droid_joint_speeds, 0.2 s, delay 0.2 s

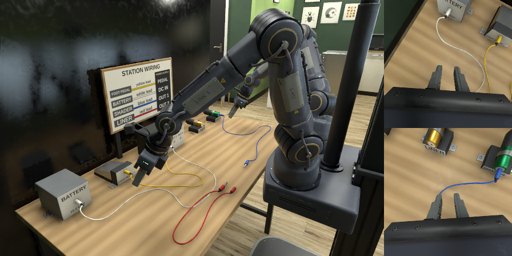R joints 23 28 8 107 -8 20 -41, 515 -284 918, 41 21 -89, 45 -89 0, 24. L joints 40 12 2 107 -18 21 -4, 427 510 976, 43 20 -88, 42 -91 0, 24. Torso joints 529. Base. Camera -54 914 1398, 53 -75 -39, -82 -57 -1

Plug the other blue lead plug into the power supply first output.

[0.00, -0.11, 0.29, 0.43, 0.07, 0.08, -0.61, 0.78, 0.00, 0.00, 0.00, 0.00, 0.00, 0.00, 0.00, 0.78, -0.001, 0.000, 0.000, 0.00]
